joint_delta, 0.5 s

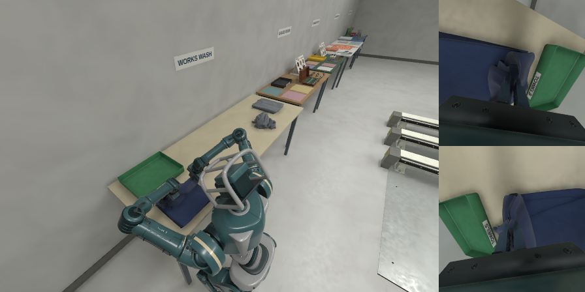R joints 123 34 -126 114 -96 59 -10, 489 -141 140, 41 0 -91, -91 1 -41, 8. L joints 119 22 -120 108 -95 62 -4, 492 68 142, 42 0 -91, 91 0 42, 9. Torso joints 334. Base. Camera -202 409 1110, 49 -61 -62, -79 -62 -2

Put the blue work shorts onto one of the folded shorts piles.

R467525492615341519651498 L493494470609376498654497
